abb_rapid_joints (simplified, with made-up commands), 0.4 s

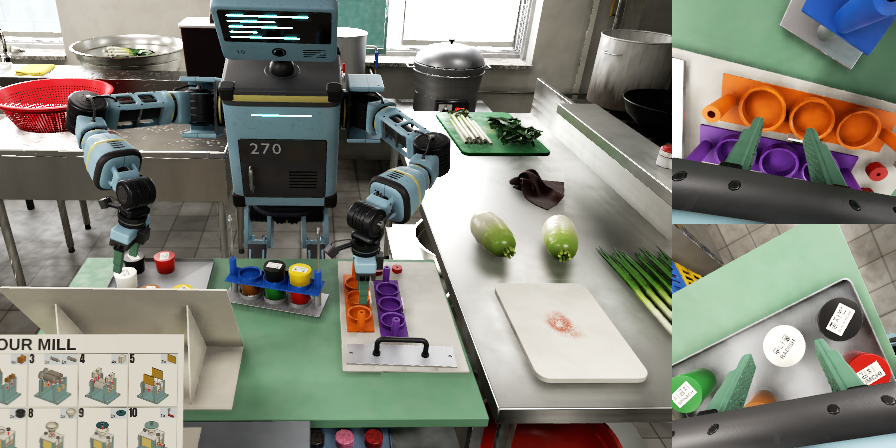R joints 123 53 -124 100 -93 82 -32, 469 -387 939, -8 -28 -96, -97 23 1, 69. L joints 104 32 -100 75 90 -78 -46, 571 213 911, -1 0 -100, -100 0 1, 46. Torso joints 471. Base. Camera 1737 84 1733, -88 4 -47, 4 100 3
T_ROB_R: MoveAbsJ [123.4,52.8,-123.9,99.9,-92.6,81.9,-31.6], v10, fine, tool0;
T_ROB_R: g_MoveTo 69.0;
T_ROB_L: MoveAbsJ [103.8,31.6,-99.6,75.3,90.0,-78.1,-46.1], v10, fine, tool0;
T_ROB_L: g_MoveTo 46.4;
Set_torso [471.1];
Set_base [0.0,0.0,0.0];

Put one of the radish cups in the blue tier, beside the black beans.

T_ROB_R: MoveAbsJ [122.4,53.1,-124.5,99.2,-93.7,81.4,-29.4], v40, fine, tool0;
Set_base [-0.2,0.0,0.0];
